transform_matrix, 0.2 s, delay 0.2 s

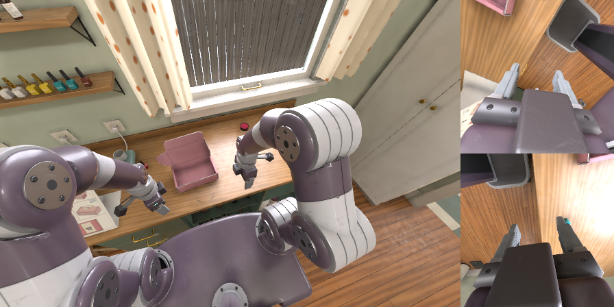R 290 -172 203, -1 0 -100, 100 8 -1, 70. L 287 166 202, 1 0 -100, -94 -34 -1, 65. Base. Camera 10 -23 817, 55 -18 -81, -31 -95 0
right matrix: -0.078 0.997 -0.007 0.290 0.997 0.078 0.002 -0.172 0.003 -0.007 -1.000 0.203; gripper: 0.070
left matrix: 0.341 -0.940 0.006 0.287 -0.940 -0.341 -0.003 0.166 0.005 -0.005 -1.000 0.202; gripper: 0.065
base: 0.000 0.000 0.000

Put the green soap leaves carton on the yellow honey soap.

right matrix: -0.078 0.997 -0.007 0.290 0.997 0.078 0.002 -0.173 0.002 -0.007 -1.000 0.203
left matrix: 0.342 -0.940 0.006 0.286 -0.940 -0.342 -0.001 0.166 0.003 -0.005 -1.000 0.201
base: 0.000 0.030 0.000
